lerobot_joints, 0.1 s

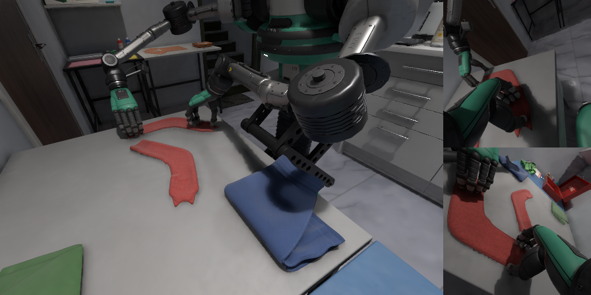R joints 89 43 -105 70 132 -59 -85, 542 -182 159, 0 1 -100, -5 100 1, 44, tips 15 17 124, 21 75 125, 4 76 125, -12 77 122, -28 78 109. L joints 66 28 -93 123 29 -65 51, 320 -92 160, 1 -1 -100, -61 79 -1, 42, tips 15 -18 124, 21 -76 125, 4 -76 125, -13 -76 122, -28 -78 109. Torso joints 245. Base. Camera 540 515 487, -34 -75 -57, -89 45 -5
{"right_j1.pos": 89.4, "right_j2.pos": 43.1, "right_j3.pos": -104.9, "right_j4.pos": 69.6, "right_j5.pos": 132.3, "right_j6.pos": -59.0, "right_j7.pos": -84.7, "right_grip.pos": 46, "right_thumb_x.pos": 15.2, "right_thumb_y.pos": 16.9, "right_thumb_z.pos": 124.3, "right_index_x.pos": 20.9, "right_index_y.pos": 75.5, "right_index_z.pos": 125.1, "right_middle_x.pos": 4.0, "right_middle_y.pos": 76.0, "right_middle_z.pos": 125.0, "right_ring_x.pos": -12.4, "right_ring_y.pos": 76.9, "right_ring_z.pos": 121.9, "right_little_x.pos": -27.7, "right_little_y.pos": 78.3, "right_little_z.pos": 109.2, "left_j1.pos": 66.3, "left_j2.pos": 27.6, "left_j3.pos": -93.4, "left_j4.pos": 123.4, "left_j5.pos": 29.2, "left_j6.pos": -64.6, "left_j7.pos": 50.6, "left_grip.pos": 44, "left_thumb_x.pos": 14.9, "left_thumb_y.pos": -18.4, "left_thumb_z.pos": 124.4, "left_index_x.pos": 21.0, "left_index_y.pos": -75.6, "left_index_z.pos": 125.3, "left_middle_x.pos": 3.8, "left_middle_y.pos": -75.6, "left_middle_z.pos": 124.8, "left_ring_x.pos": -12.6, "left_ring_y.pos": -75.9, "left_ring_z.pos": 121.9, "left_little_x.pos": -27.7, "left_little_y.pos": -77.8, "left_little_z.pos": 109.0, "t1.pos": 245.4, "forward.pos": 0.0, "left.pos": 0.0, "turn_left.pos": 0.0}

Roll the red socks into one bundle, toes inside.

{"right_j1.pos": 89.3, "right_j2.pos": 43.1, "right_j3.pos": -105.0, "right_j4.pos": 69.6, "right_j5.pos": 132.1, "right_j6.pos": -58.9, "right_j7.pos": -84.7, "right_grip.pos": 47, "right_thumb_x.pos": 14.9, "right_thumb_y.pos": 16.6, "right_thumb_z.pos": 124.2, "right_index_x.pos": 20.9, "right_index_y.pos": 76.0, "right_index_z.pos": 125.2, "right_middle_x.pos": 4.0, "right_middle_y.pos": 76.6, "right_middle_z.pos": 125.3, "right_ring_x.pos": -12.4, "right_ring_y.pos": 77.0, "right_ring_z.pos": 121.9, "right_little_x.pos": -27.7, "right_little_y.pos": 78.5, "right_little_z.pos": 109.2, "left_j1.pos": 66.2, "left_j2.pos": 27.7, "left_j3.pos": -93.5, "left_j4.pos": 123.3, "left_j5.pos": 29.2, "left_j6.pos": -64.5, "left_j7.pos": 50.6, "left_grip.pos": 44, "left_thumb_x.pos": 14.8, "left_thumb_y.pos": -18.2, "left_thumb_z.pos": 124.4, "left_index_x.pos": 21.0, "left_index_y.pos": -75.6, "left_index_z.pos": 125.3, "left_middle_x.pos": 3.8, "left_middle_y.pos": -76.4, "left_middle_z.pos": 125.2, "left_ring_x.pos": -12.6, "left_ring_y.pos": -76.1, "left_ring_z.pos": 121.9, "left_little_x.pos": -27.6, "left_little_y.pos": -77.2, "left_little_z.pos": 109.1, "t1.pos": 244.9, "forward.pos": 0.0, "left.pos": 0.0, "turn_left.pos": 0.0}
